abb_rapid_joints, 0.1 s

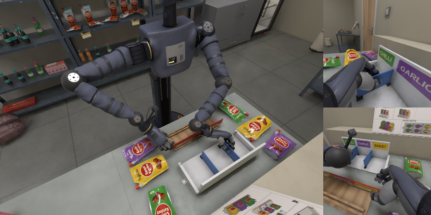R joints 108 72 -146 121 12 -11 117, 448 -226 923, -2 58 -82, 100 3 -1, 35, tips 15 22 124, 21 72 126, 4 72 125, -13 72 122, -28 74 109. L joints 56 -2 -88 63 -4 -105 160, 638 28 893, 74 7 -66, -12 -96 -24, 0, tips 15 -41 124, 20 -55 125, 4 -52 125, -12 -48 121, -27 -51 110. Torso joints 744. Base. Camera 817 -421 1658, -61 27 -75, 45 89 -5
T_ROB_R: MoveAbsJ [107.6,72.4,-146.2,121.1,12.4,-11.0,117.5], vmax, fine, tool0;
T_ROB_R: g_MoveTo 34.7;
T_ROB_R: Set_thumb [15.0,22.0,124.1];
T_ROB_R: Set_index [20.9,71.5,125.5];
T_ROB_R: Set_middle [4.4,71.9,125.0];
T_ROB_R: Set_ring [-12.9,72.2,121.6];
T_ROB_R: Set_little [-27.6,73.8,108.9];
T_ROB_L: MoveAbsJ [56.2,-2.5,-88.0,63.0,-4.2,-105.0,160.4], vmax, fine, tool0;
T_ROB_L: g_MoveTo 0.0;
T_ROB_L: Set_thumb [15.2,-40.9,124.1];
T_ROB_L: Set_index [19.8,-55.0,124.9];
T_ROB_L: Set_middle [4.1,-51.8,125.4];
T_ROB_L: Set_ring [-12.2,-47.8,120.6];
T_ROB_L: Set_little [-27.2,-50.9,109.6];
Set_torso [744.1];
Set_base [0.0,0.0,0.0];

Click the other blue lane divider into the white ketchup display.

T_ROB_R: g_MoveTo 34.6;
T_ROB_R: Set_thumb [15.0,22.1,124.1];
T_ROB_R: Set_index [20.8,71.7,125.2];
T_ROB_R: Set_ring [-12.8,72.5,122.1];
T_ROB_R: Set_little [-27.5,73.9,108.8];
T_ROB_L: MoveAbsJ [55.9,-2.5,-88.1,62.6,-4.4,-104.6,160.6], vmax, fine, tool0;
T_ROB_L: Set_thumb [10.9,-71.3,108.7];
T_ROB_L: Set_index [19.4,-31.8,112.7];
T_ROB_L: Set_middle [4.8,-46.5,123.1];
T_ROB_L: Set_ring [-11.4,-43.9,118.6];
T_ROB_L: Set_little [-28.0,-51.7,109.5];
